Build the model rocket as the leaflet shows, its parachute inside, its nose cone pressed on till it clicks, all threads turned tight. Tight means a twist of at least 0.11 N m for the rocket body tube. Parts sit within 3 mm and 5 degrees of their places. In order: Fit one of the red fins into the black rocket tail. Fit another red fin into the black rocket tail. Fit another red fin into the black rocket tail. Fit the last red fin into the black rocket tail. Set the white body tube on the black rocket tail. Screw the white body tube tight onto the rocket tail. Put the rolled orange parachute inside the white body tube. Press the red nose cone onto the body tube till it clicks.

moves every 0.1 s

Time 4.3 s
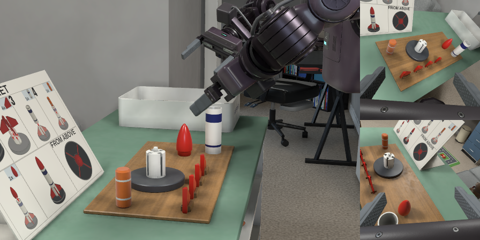C514 R517551618434552445426468559110e624536695 L521545478461552576570464561110e628496441

R501499501 L501499501
B500500494
B500500479
B500500462
R501500501 B500500454
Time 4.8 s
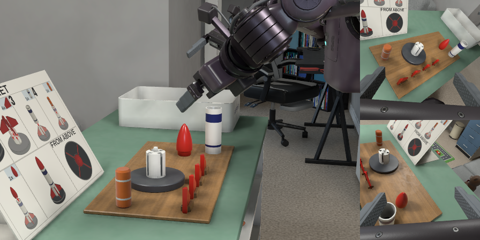C514 R521551627430552451431468565110e631536695 L514545487468552579575463555110e620496441

B500500457
B500500471
hold
hold
hold
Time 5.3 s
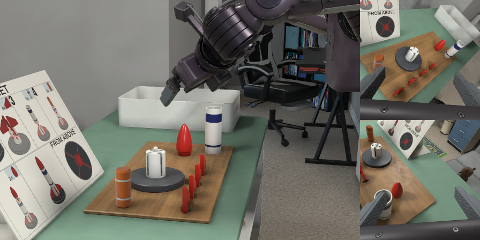C514 R526551634427552456435468569110e643536694 L509545496473552581579463550110e609496442

hold
hold
R503500510 L500504511499498496500
R505500519 L499509520498494491500
R507500529 L498514526495486479500
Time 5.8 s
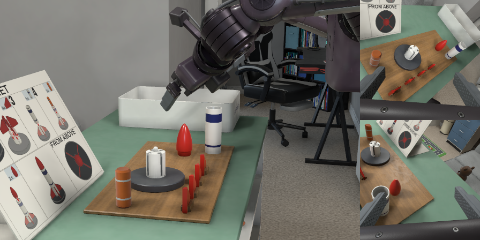C514 R527551640427552456435468569110e644538692 L508548501474557578570456556110e608497442

R508499535 L498519528493477467460
R507500530 L499525526491470463460
R504500521 L499528521489466463460
R503500511 L500531513488463465500
L501533506488463469460
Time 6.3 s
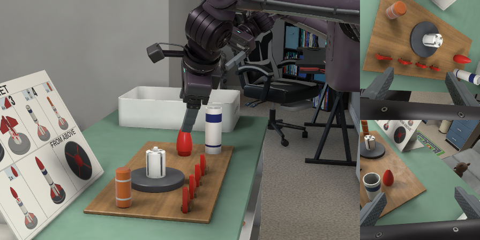C514 R529551652427552456435468569110e649543689 L507563512483584551487447584076e587508441

L502529502489467477460
R501499499 L503523500490473483460
L503520499491475486460e474513510
L502519499491475488471e475502510
L502520499490474489500e476494510
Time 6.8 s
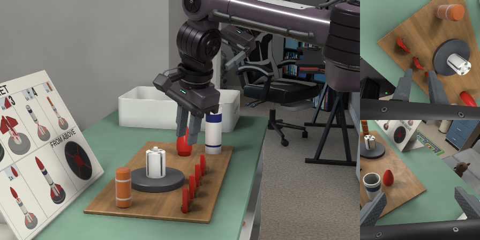C514 R529551652427552456435468569110e649543689 L508576512490596527433473569024e571516446

L502521499490474489500e476489511
Re500498501 L502522498490472490500e475486514
Re499500501 L502531497487467491500e471488518
Re498501501 L503542496485464492500e466491524
Re499500501 L502547498490476495500e474494520
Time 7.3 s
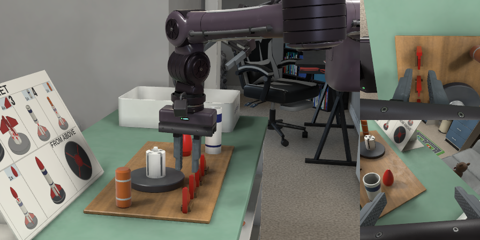C514 R529551652427552456436468569110e649543689 L508594511499600501403499523024e556510455

L501546499e486502511
L502536498499499500500
L503524498
L502511499
L501503500
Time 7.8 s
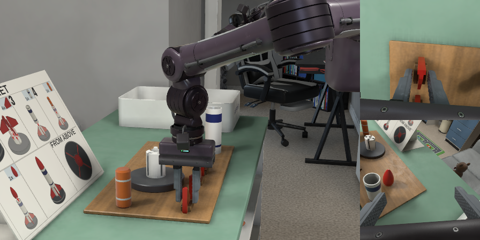C514 R529551652427552456435468569110e649543688 L508609511500600500402500519024e552513458

hold
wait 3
R502499499
L502499499
R502499500
L501499500
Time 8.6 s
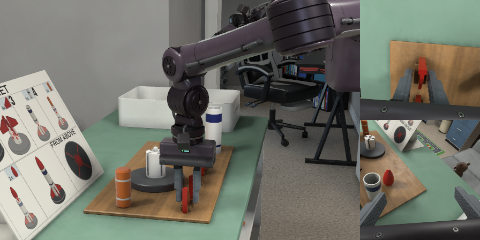C514 R529551652427552456435468569110e649543688 L509609511500600500402500519024e552513458

hold
R501499499
L501499500500500500476
hold
hold
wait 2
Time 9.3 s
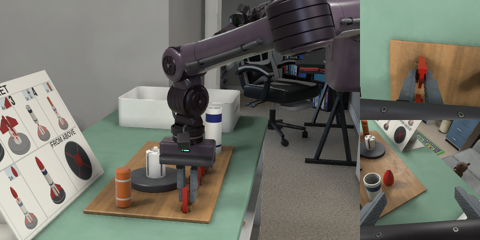C514 R529551652427552456435468569110e649543688 L509608511500600500402500520005e552513458

hold
L501500499
hold
L501494499
L501483499
L500472503500508500500
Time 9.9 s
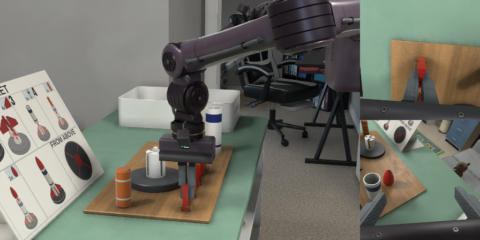C514 R529551652427552456435468569110e649543688 L508605511500600500402500519004e553512458

L498463509500521500500e496479504
L496464514500535500500e491467511
L494473518500546500500e488467516
L493481520500551499500e485477520
L492484521500553500500e486485519
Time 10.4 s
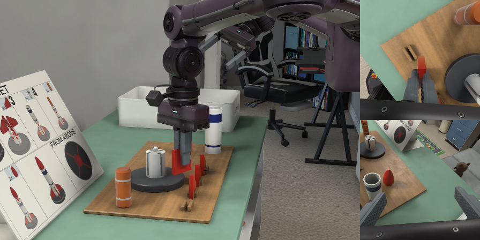C514 R529551652427552456435468569110e649543688 L505589519500600500438500578004e548498464

L492487522500553500500e486487520
L492488523500553500500e486488521
L492490525501553500500e486488523
L491491525501553500500e487488524
L491493526500552501500e487489527
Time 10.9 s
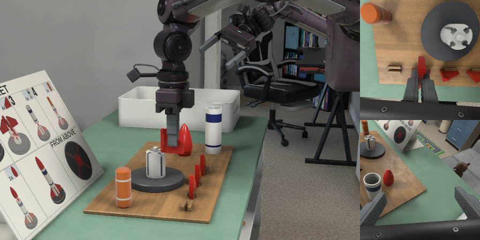C514 R529551652427552456435468569110e649543688 L500583532501600500534500594004e541491475

L490495528500549501500e487490530
L491501524501537500500
L495511516501519500500
L499514507500506500500
L500507501
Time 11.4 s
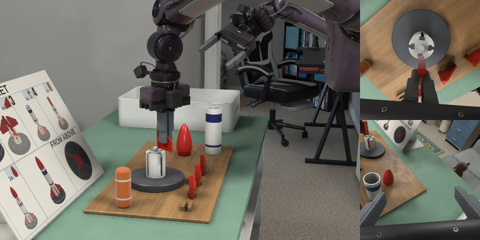C514 R529551652427552456435468569110e649543688 L496586543500600500579500562004e536490486

hold
hold
hold
L501504498501500501500
L501508496
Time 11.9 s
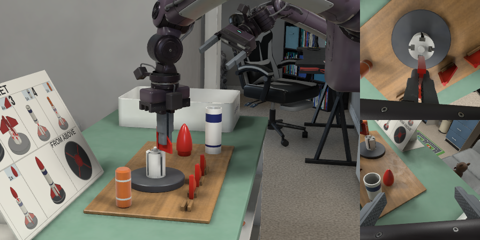C514 R529551652427552456435468569110e649543688 L496587543500600500578500562004e536490486

L501507496
L501503499
L503501501
L504500502
L502501500
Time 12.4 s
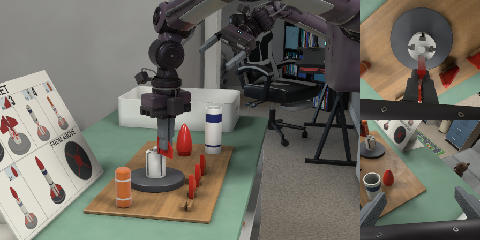C514 R529551652427552456435468569110e649543688 L496589543499600500578501562004e536491485

L501502499
hold
L500500499
hold
hold
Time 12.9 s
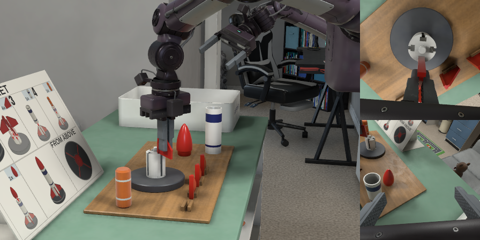C514 R529551652427552456435468569110e649543688 L496590543499600501579500562004e535492485

L501497498
L501494498
L501496498
L501500499
L502502500
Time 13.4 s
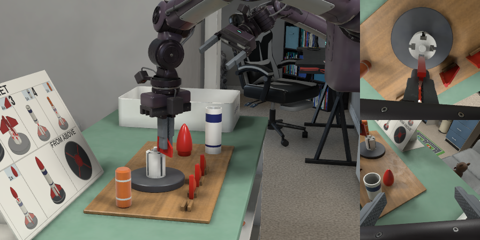C514 R529551652427552456435468569110e649543688 L496589542499600501579500562004e536491485

L503501501
L502501500
L500501499
L499501498
hold
